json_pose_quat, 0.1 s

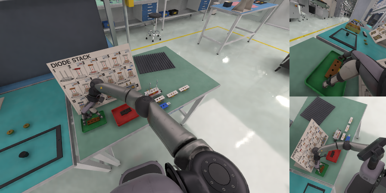R 450 174 16, -46 -8 -88, -16 99 -1, 55, tips 13 -7 104, 13 86 105, 6 37 62, -9 34 55. Base. Head -18 52. Camera 123 -24 552, 58 -19 -79, -31 -95 0
{"arm": {"position": [0.450, 0.174, 0.016], "rotation": [0.241, 0.075, -0.968, 0.022], "gripper": 0.055, "thumb": [0.013, -0.007, 0.104], "index": [0.013, 0.086, 0.105], "middle": [0.006, 0.037, 0.062], "ring": [-0.009, 0.034, 0.055]}, "base": [0.000, 0.000, 0.000], "head": [-0.315, 0.908]}

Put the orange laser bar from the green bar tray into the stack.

{"arm": {"position": [0.450, 0.174, 0.013], "thumb": [0.013, -0.007, 0.105], "ring": [-0.009, 0.034, 0.056]}, "head": [-0.314, 0.905]}
